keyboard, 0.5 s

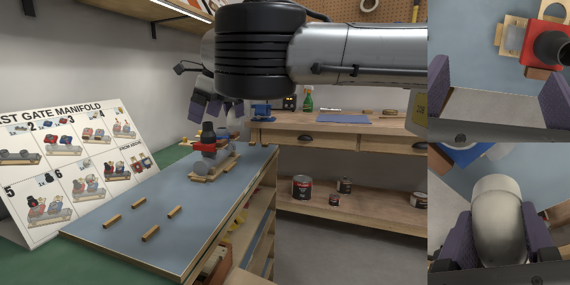R 73 136 902, 13 99 11, -63 0 77, 45. L -29 97 649, -31 94 15, 43 0 90, 94. Base. Camera 1205, -1 27 96, 100 4 0

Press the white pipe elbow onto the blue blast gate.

R> a43 r13 s52 q22 x10
